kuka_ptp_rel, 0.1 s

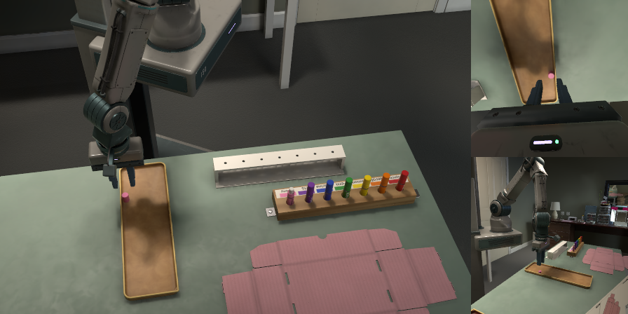R joints 60 41 -26 118 36 29 -52, 132 -435 76, 0 1 -100, -86 -50 -1, 28. Torso joints 556. Base. Camera 659 -1085 1091, -24 61 -76, 93 37 0

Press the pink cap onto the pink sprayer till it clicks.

PTP_REL {A1 0.73, A2 0.90, A3 0.74, A4 -0.32, A5 0.49, A6 -0.68, A7 -0.55}
